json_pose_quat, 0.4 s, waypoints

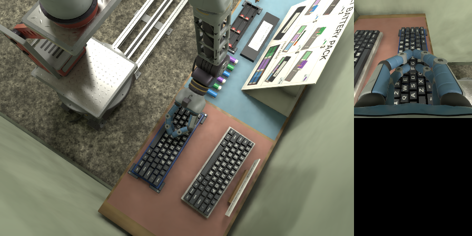R 675 -142 64, 1 -84 -55, -100 -1 0, 0, tips 18 -7 146, 18 6 146, -18 13 147, -18 -14 147. Camera 771 -305 926, -13 23 -97, 84 54 2
{"arm": {"position": [0.675, -0.142, 0.064], "rotation": [0.334, 0.625, -0.619, 0.339], "gripper": 0.000, "thumb": [0.018, -0.007, 0.146], "index": [0.018, 0.006, 0.146], "middle": [-0.018, 0.013, 0.147], "ring": [-0.018, -0.014, 0.147]}}

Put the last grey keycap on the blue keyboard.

{"arm": {"position": [0.676, -0.143, 0.060], "rotation": [0.329, 0.633, -0.610, 0.343], "thumb": [0.018, -0.006, 0.146], "index": [0.018, 0.005, 0.145], "middle": [-0.018, 0.010, 0.146], "ring": [-0.018, -0.011, 0.146]}}
